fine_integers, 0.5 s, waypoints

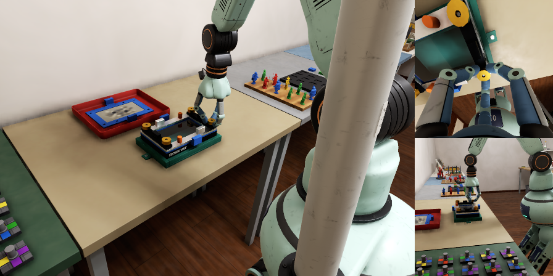R 381 -85 74, 0 0 -100, -74 -67 0, 18, tips 0 -17 146, 16 4 146, -14 12 146. Base. Camera -133 478 509, 57 -61 -55, -69 -72 8
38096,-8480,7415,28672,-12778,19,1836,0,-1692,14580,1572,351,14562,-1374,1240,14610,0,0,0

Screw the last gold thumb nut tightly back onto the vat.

37967,-8381,7438,28668,-12772,12,3070,0,-2360,14666,2193,903,14616,-2020,1492,14651,-4,1,1
